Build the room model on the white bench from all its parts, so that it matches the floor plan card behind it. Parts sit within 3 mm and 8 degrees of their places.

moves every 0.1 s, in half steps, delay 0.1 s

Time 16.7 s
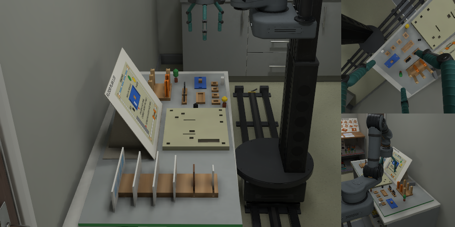C529 R528667727500600500492500400128e563563762

hold
R500504500
R500516500e500516500
R500530500e502532501
R500544500e500542500
R500552500e495544496
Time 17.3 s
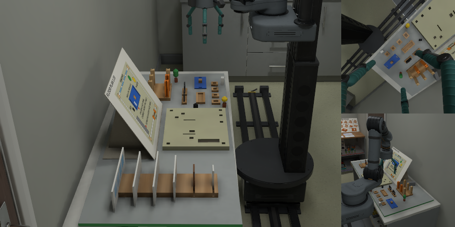C529 R528674727500600500492500400128e563569762

R500552500e495542496
R500544500e498540499
R500538500e502540501
R500536500e503540502
R500538500e502540501
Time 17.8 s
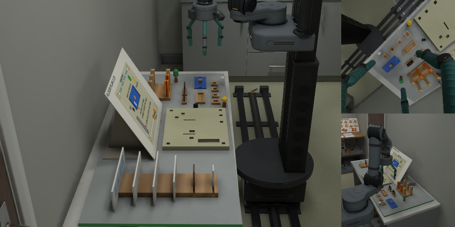C529 R528685727500600500492500400128e562578762

R500538500e502540501
R500540500e500542500
R500536500e503542502
R500526500e504536505
hold
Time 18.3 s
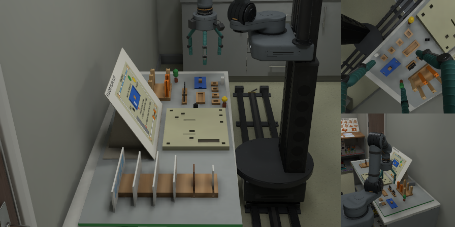C529 R528695727500600500492500400128e563589762

hold
hold
hold
hold
hold
B500505500
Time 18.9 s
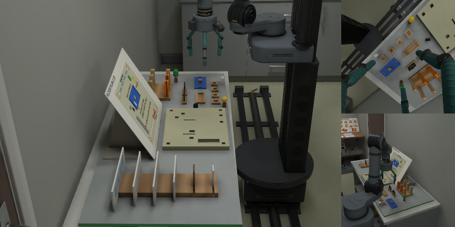C529 R528696727500600500492500400128e563591762

B500513500
B500522500
B500529500
B500537499
B500544499
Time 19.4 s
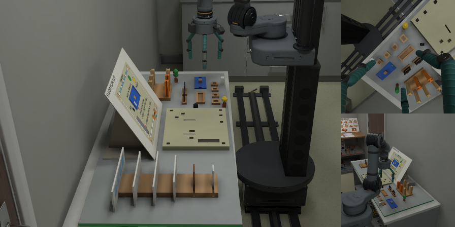C529 R527696717500600500492500400128e563591754

B499551499
B499556500
B500561500
B500564499
B500567499
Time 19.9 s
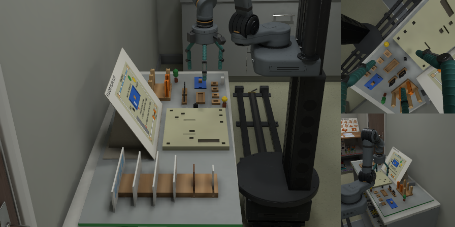C529 R524696683500600500492500400128e560591719

R500500500 B499569499
B499571499
B500570500
B499569500
B499567499
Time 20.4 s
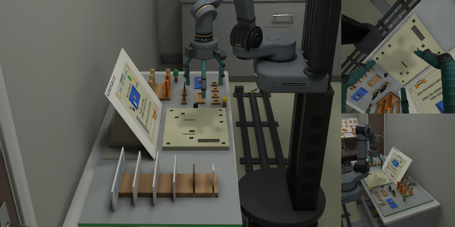C529 R521696645500600500492500400128e557592681

B500564499
B500560499
B499554499
B499549500
B500542500
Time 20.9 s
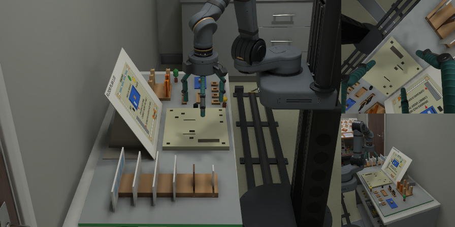C529 R519696617500600500491500400128e555592655

B500535500
B499527499
B499519500
B500511500
hold
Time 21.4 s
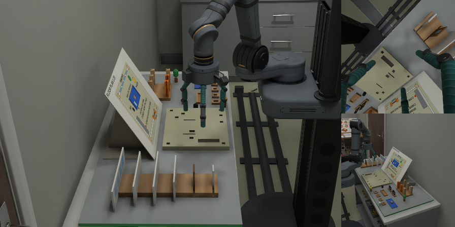C529 R518696601500600500491500400128e554592636

hold
hold
hold
hold
hold
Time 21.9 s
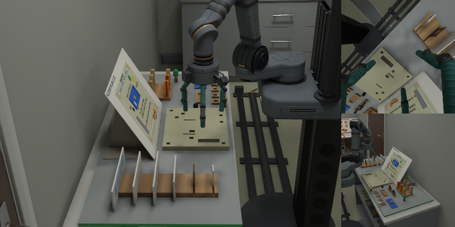C529 R518696601500600500491500400128e554592636

hold
R498488516500504500460
R495480536500510500460
R490482567500520500460
R486490597500528500460
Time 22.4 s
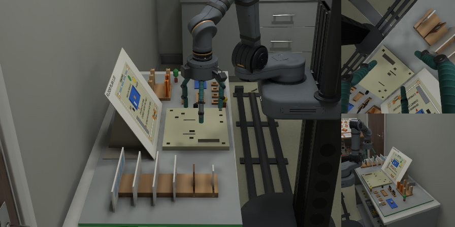C529 R517693609500600500483500401113e557591642

R484496615500538500460
R484500625501546498460
R483500627501552498460
R483500627501556498460
R485502628503558500460
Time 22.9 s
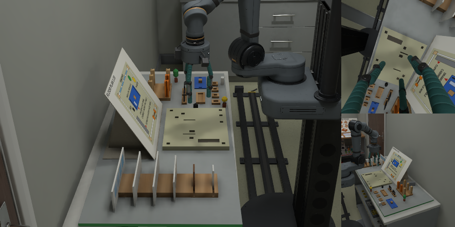C529 R513692642500600499443499418068e562590658

R483502627503560500460
R482500629503560500468
R482502629503560500500
R484508623503556500500
R484514615503552500500
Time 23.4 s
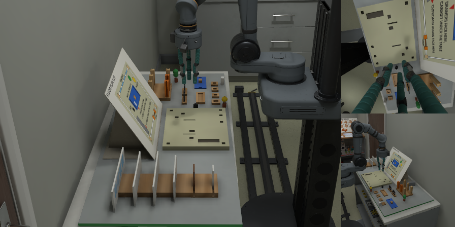C529 R509693673501600499410500456028e561590667

R483522604503544500500
R487530592503538500500
R489540579503532500500
R490548564503528502500
R490556547503522502500
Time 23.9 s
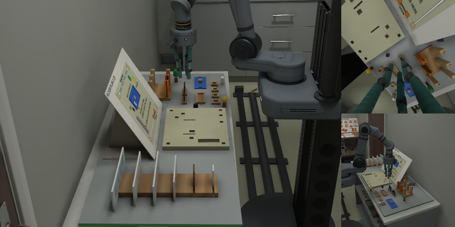C529 R506701698501600499400501492027e550592678

R493560532502518501500
R495556516502514501500
R498546506502508501500
R498526499
R498508499502500501500
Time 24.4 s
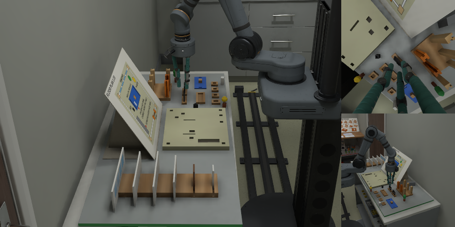C529 R505715704501600499400501505027e538596687

R500500500
hold
R500502500
R503510500
R504522498500500503500
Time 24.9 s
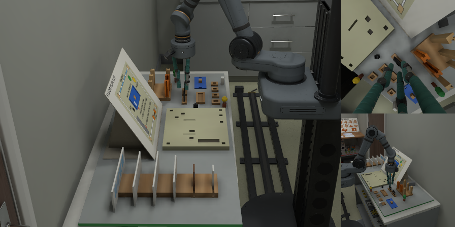C529 R505715704501600500400501505027e538596686

R504532498
R503536500
R500532500
R500524500
R500512500
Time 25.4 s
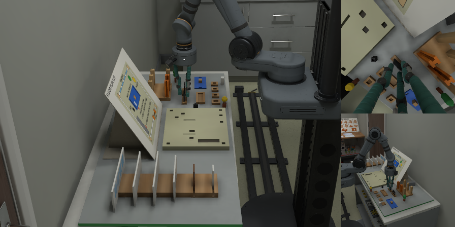C529 R506724704500600500400500505027e532599689

hold
hold
R500500500500500500472
hold
hold
hold
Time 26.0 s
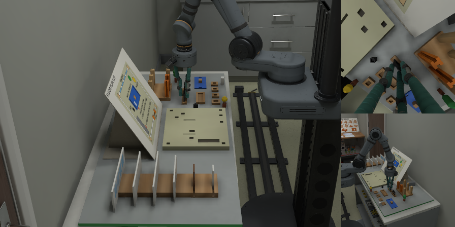C529 R506725704499600500400499505014e532600690

hold
hold
hold
hold
hold
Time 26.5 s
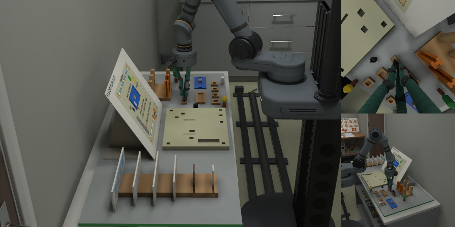C529 R506725704499600500400499505010e532600690

hold
R500480500
R501462496500498500500
R500456480500490500500
R501460458500478500500
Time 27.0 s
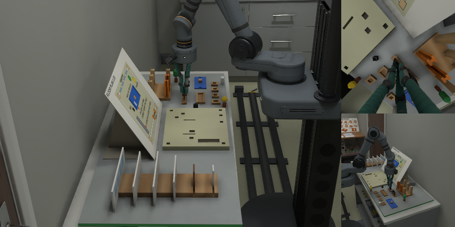C529 R506718702499600500400499502009e537596686

R501472424501460498500
R503484398501446498500
R504494386498434499500
R504498386498428499500
R505500389498426499500
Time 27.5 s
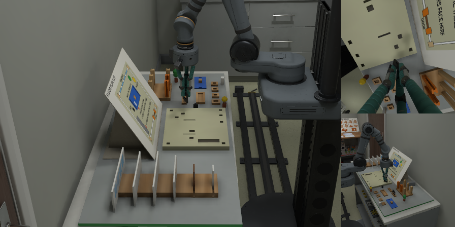C529 R507714677499600501412500452009e542593670

R504500391498424499500
R504500391497424500500
R503500388497426500500
R504500384498428499500
R504502384498434499500
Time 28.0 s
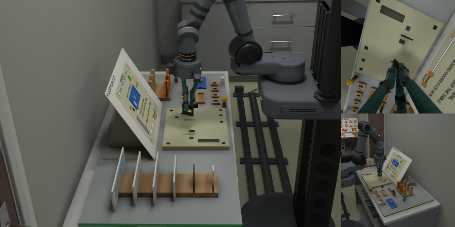C529 R508714650499600501459500409009e543593658

R502510400498450499500
R501516424497466500500
R500524456497480500500
R499526482497490500500
R498518496
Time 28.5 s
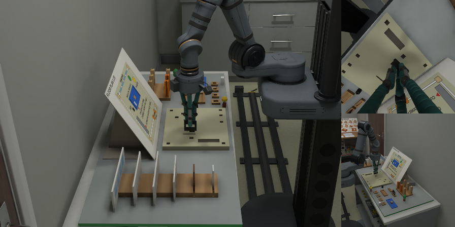C529 R508718629500600500494500400009e539595643

hold
hold
hold
hold
R498504503
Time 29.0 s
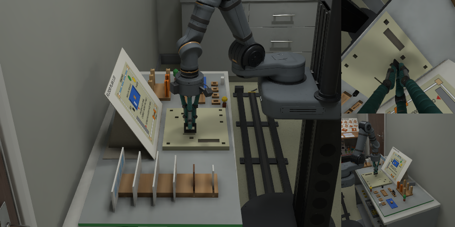C529 R508719629500600499494499400009e537596643

R495506506
R494508505501500498500
R495508504
R499510502
R500510500
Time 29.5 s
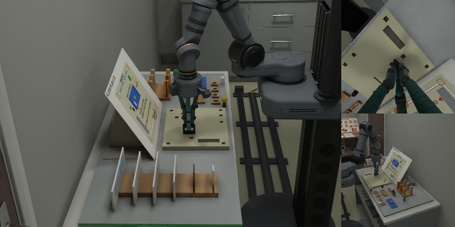C529 R507721630501600500494500400009e534597642

R500510500
R500510500
hold
hold
R500502500500500500512
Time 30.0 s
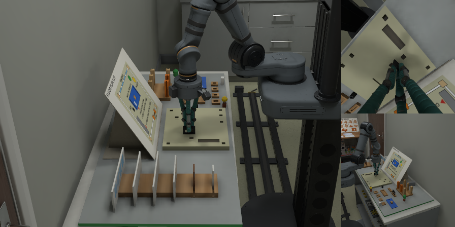C529 R507723630500600500494500400009e533597641

hold
hold
hold
hold
hold
R500478500
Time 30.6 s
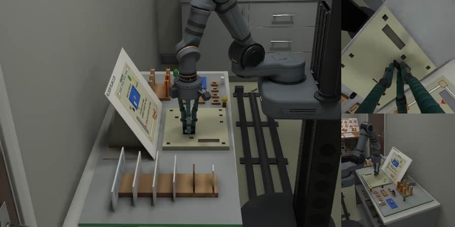C529 R507723630500600500494500400021e533598641

R502456501
R501448508500506500500
R499450524498512499506
R499462559500522497500
R501476590501534498500
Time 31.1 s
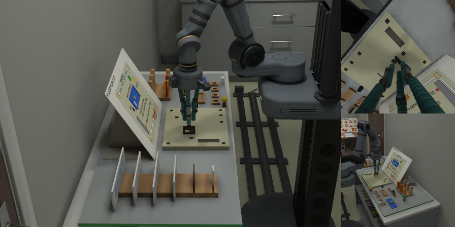C529 R507712634500600499488499401024e543593650

R500488614500548500500
R500496624500558500500
R499500629501564498500
R499502629501570498500
R498500630501572498500
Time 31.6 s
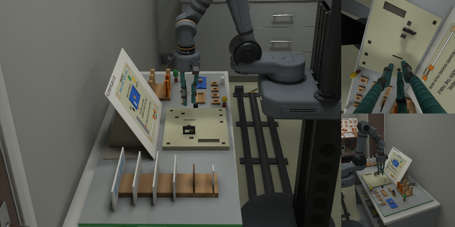C529 R507710665500600499442499419027e546592667

R500500632503574500500
R500500632503572500500
R499500629503570500500e492508571
R499502629503564500500e491512573
R499502629503556500500
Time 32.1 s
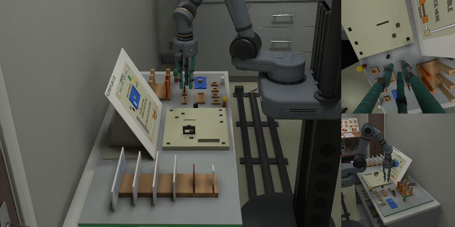C529 R507710697500600498406500467027e544593682

R500506612502544501500
R499514589502532501500
R500522554503520500500
R499526524503510500500
R498518506
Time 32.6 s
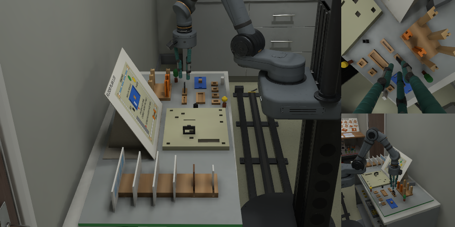C529 R507713724500600498400500505027e540598699

hold
hold
hold
R498510499502498501500
R498522499
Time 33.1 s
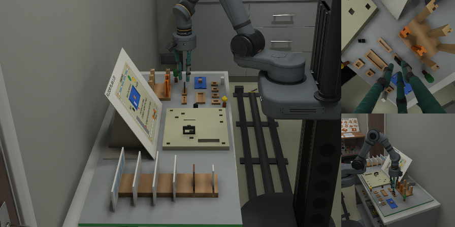C529 R507715724500600499400500506027e539599699

R500532500502500501500
R500538500
R500532500
R500522500
R501512498
